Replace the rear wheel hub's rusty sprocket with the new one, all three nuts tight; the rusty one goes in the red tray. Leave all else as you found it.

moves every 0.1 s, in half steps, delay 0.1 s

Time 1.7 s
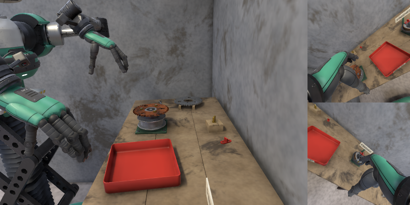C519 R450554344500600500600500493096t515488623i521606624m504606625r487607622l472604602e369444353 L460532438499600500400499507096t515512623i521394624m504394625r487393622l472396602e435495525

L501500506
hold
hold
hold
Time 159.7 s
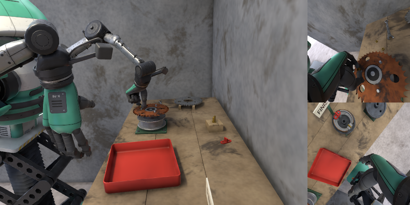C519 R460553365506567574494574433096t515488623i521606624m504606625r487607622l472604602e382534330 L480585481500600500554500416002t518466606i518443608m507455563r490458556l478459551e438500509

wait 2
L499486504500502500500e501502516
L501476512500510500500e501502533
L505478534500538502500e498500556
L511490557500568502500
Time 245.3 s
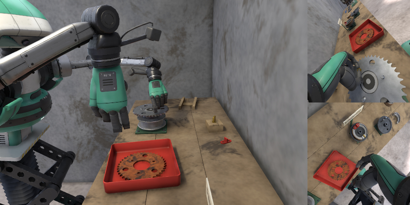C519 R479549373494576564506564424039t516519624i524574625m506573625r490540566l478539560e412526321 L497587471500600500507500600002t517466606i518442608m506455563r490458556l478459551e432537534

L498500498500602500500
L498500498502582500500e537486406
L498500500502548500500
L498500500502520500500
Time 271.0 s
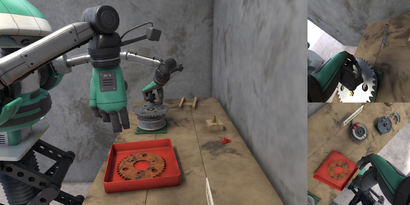C519 R479549373493576564507564424039t516519624i524574625m506573625r490540566l478539560e412526321 L497586489499600500571501429002t517466606i519442608m507455564r490458557l478458552e441522505

L500504500
hold
hold
L500500500500510500500t500497499i501505497
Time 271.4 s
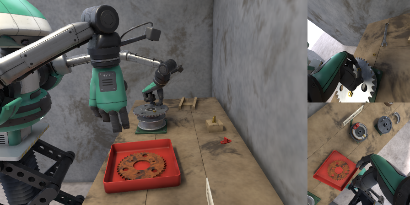C519 R479549373494576564507564424039t516519624i524574625m506573625r490540566l478539560e412526321 L497587489499600500571501430002t517466606i519442608m507455564r490458557l478458552e441523505

L498500500500524500500t500496498i501506496m500500499l501500499
L498500502500544500500i501507496r500499499
L498500502500564500500t500495498l500500499e488468531
L499500504500588502500r500499499
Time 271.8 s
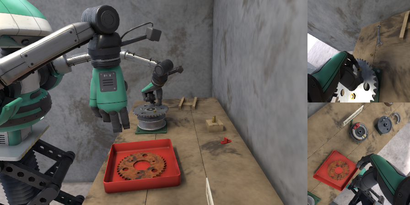C519 R479549373493576564506565424039t516519624i524574625m506573625r490540566l478539560e412526321 L497587489500600500554500416002t517466606i518442607m507455563r490457557l479458552e441521508

L499500504500606502500e475450553
L501500504500614502500
L501500504500616500500
L501500504500616500500e456470577
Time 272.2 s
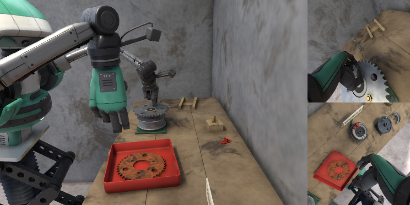C519 R479549373493576564507565424039t516519624i524574625m506573625r490540566l478539560e412527321 L497587490500600500473500404002t517466606i518442607m507455563r490457556l478458551e434510522

L501502504500616502500
L502502502500616502500e445490584
L502502502498616502500
L502502500498618500500e440532589
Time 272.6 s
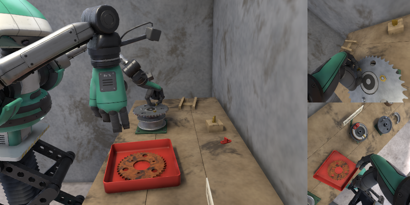C519 R479549373494576564507565424039t516519624i524574625m506573625r490540566l478539560e412526321 L498586490499600501412499453002t517466606i518442607m507455563r490457556l478458551e423508539

L502502498498614500500
L502502498498604500500
L502502498498592500500
L502502498498584500500
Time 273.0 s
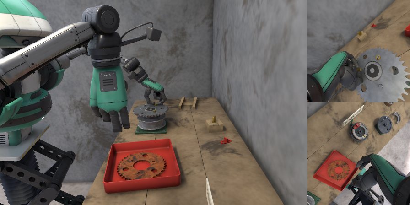C519 R479549374493576564507564424039t516519624i524574625m506573625r490540566l478539560e412526321 L498587490499600501403499525002t517466606i518442608m507455563r490457556l478458551e414515551

L502502498498582500500
L503502495498582500500e506554509
L503500495500584500500e515574503
L501502496500592500500
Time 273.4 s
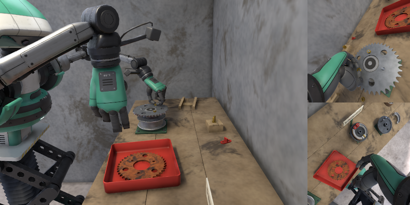C519 R479549374494576564507564424039t516519624i524574625m506573625r490540566l478539560e412526321 L499587490500600501432499573002t516466606i518442607m507455563r490457556l478458551e415525553

L501502496498600500500
L501502496498608502500
L501502496500614502500e573524422
L501502496500618502500
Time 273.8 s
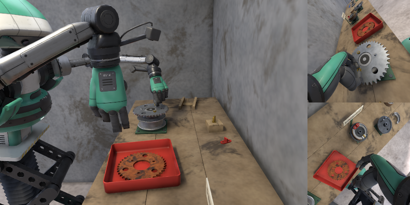C519 R479549373494576564507564424039t516519624i524574625m506573625r490540566l478539560e412526321 L499587490500600501488499599002t517466606i518443607m507455563r490457556l478458551e422533548

L499502496500616502500
L497502497500600502500e560502392
L498500498500578502500
L500500498500546502500
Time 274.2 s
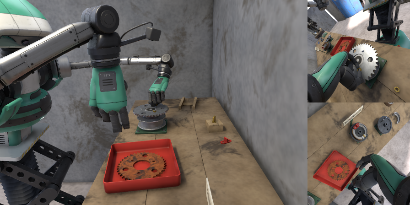C519 R479549373494576564507564424039t516519624i524574625m506573625r490540566l478539560e412526321 L498587489500600500563500578002t518466606i518443607m507455563r490457556l478458551e437534524

hold
L500500500502504502500
hold
hold
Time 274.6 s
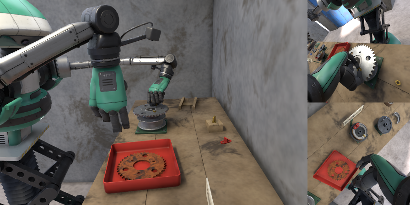C519 R479549373493576564507564424039t516519624i524574625m506573625r490540566l478539560e412526321 L498587489500600500569500572002t518466606i518443607m507455563r490457556l478458551e439534521

L498500502500498500500t500497499i501504498
L497500503500492500500t500499500i500501500
L497500503500474500500t500501500i500499500
L497500503500452500500t500502500i500498500
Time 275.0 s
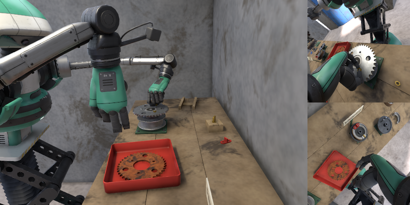C519 R479549373493576564506565424039t516519624i524574625m506573625r490540566l478539560e412526321 L498587489500600500564500577003t517467606i518442608m507455563r490457556l478458551e437535524

L498500502500420500500t500503501i500497500e454496590
L498500502500394500500t500504501i499497500
L498498500498380500500t500504500i499497500
L498496500498378498500t500502499i499497500m500501503r500501502l500500501e422478591
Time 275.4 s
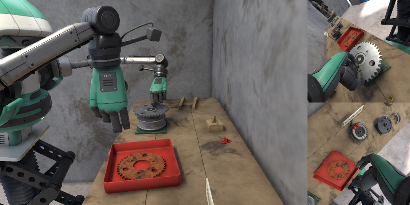C519 R479549373493576564506565424039t516519624i524574625m506573625r490540566l478539560e412527321 L498587490499600502513498599008t517470607i518439608m507455563r490457556l478458551e430534538

L498498500498386498500t500500499i500497500m500501506r500500504l500500503
L498498500498396498500m500501507r500501504l501502505e445460547
L498500498498406498500t500499500i500499500m499500506l501501503
L498498500500412498500m499500505r500503504l501502504
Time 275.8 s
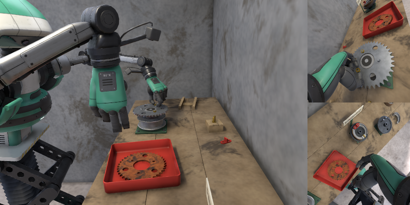C519 R479549373493576564506565424039t516519624i524574625m506573625r490540566l478539560e412527321 L498587490499600501435499576010t517471606i518436608m507457571r490458560l478460555e414527554

L498498500500414500500r500502505
L498498500500412500500m500500502l501501503
L498500500500406500500l500500502e513488487
L500500500502402498500r500500501
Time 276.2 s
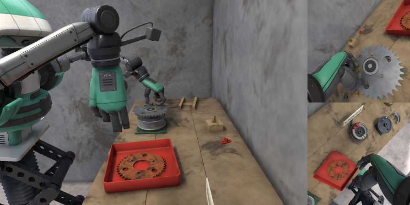C519 R479549373493576564507564424039t516519624i524574625m506573625r490540566l478539560e412526321 L497587490499600500403499524010t517471606i518435608m506457574r490460565l479461559e414521553

L500500500502392500500
L500498500502382500500e562484437
L500498502502376500500
L500498500502376500500e570492411
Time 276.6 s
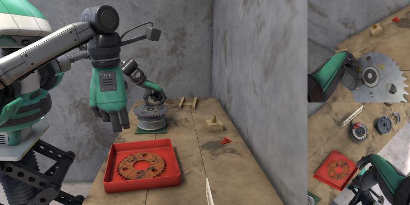C519 R479549373494576564507564424039t516519624i524574625m506573625r490540566l478539560e412526321 L497586490500600500414500449010t517471606i518435608m506457574r490460566l478461559e424519543

L498502498502376500500
L498500498502376500500e559510405
L496502499500376502500e550506403
L498500498500378502500e537486400
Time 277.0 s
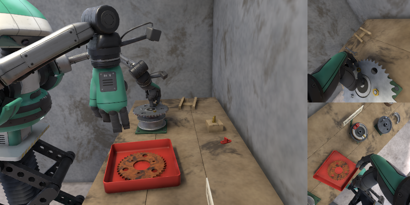C519 R479549373493577564506564424039t516519624i524574625m506573625r490540566l478539560e412526321 L497587490501600500483500402010t517471606i518435608m506457574r490460566l478461559e435520525

L498498498500394502500e526484412
L500496498500418500500e518492433
L500498498500454500500
L498498498500482500500
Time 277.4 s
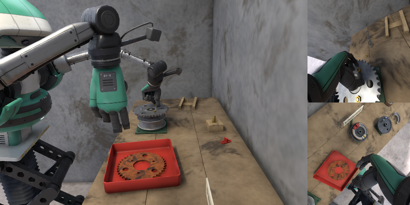C519 R479549373494576564507564424039t516519624i524574625m506573625r490540566l478539560e412526321 L497587489500600500538500408010t518471606i518435608m506457574r490460566l478461559e439518513

L498500500
hold
hold
L500498500500508502500t500495500i500505500
L498498500500512502500
